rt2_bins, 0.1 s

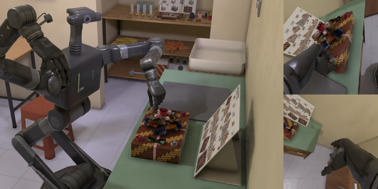R 353 -484 482, 0 0 -100, 100 0 0, 96, tips 15 -12 123, 21 106 124, 4 106 125, -13 107 122, -28 104 102. L 435 115 100, -1 0 -100, -82 58 0, 15, tips 15 -26 124, 15 -68 125, 7 -44 65, -10 -42 58, -21 -41 53. Base. Camera 1149 -1321 977, -43 78 -45, 87 49 1

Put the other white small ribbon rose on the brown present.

0 128 128 128 128 128 128 0 128 128 128 128 128 128 128 128 128 128 128 128 128 128 128 128 128 126 128 128 128 255 128 128 128 128 128 128 128 128 128 128 128 128 128 128 128 128 128 128
